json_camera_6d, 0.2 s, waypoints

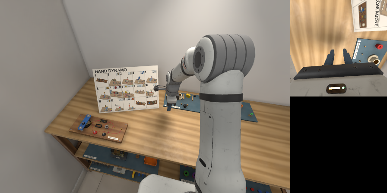R 146 66 815, 0 71 70, 4 -70 71, 29. Base. Camera 730, 0 -71 -71
{"arm": {"position": [0.146, 0.066, 0.815], "rotation": [-0.999, -0.027, 0.023, 0.035, -0.702, 0.711], "gripper": 0.029}, "base": [0.000, 0.000, 0.000]}

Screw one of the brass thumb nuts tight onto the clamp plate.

{"arm": {"position": [0.203, 0.060, 0.825], "rotation": [-1.000, 0.009, -0.008, -0.012, -0.705, 0.709], "gripper": 0.029}, "base": [0.000, 0.000, 0.000]}
